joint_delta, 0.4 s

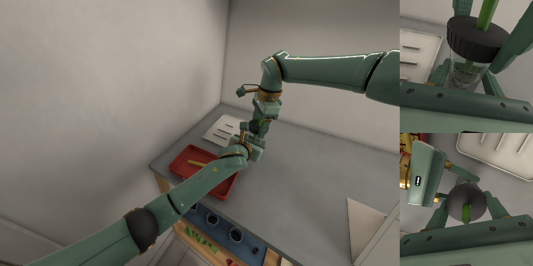R joints 120 18 -121 61 -90 94 93, 628 -168 117, 0 0 -100, 100 8 0, 69. L joints 49 -11 -49 75 6 -48 -139, 630 -170 53, 79 -53 -32, -56 -83 0, 61. Torso joints 264. Base. Camera 182 7 449, 77 7 -64, 9 -100 0

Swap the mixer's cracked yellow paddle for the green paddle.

R502497493493514501662490 L494492505499475498512490 B500500500
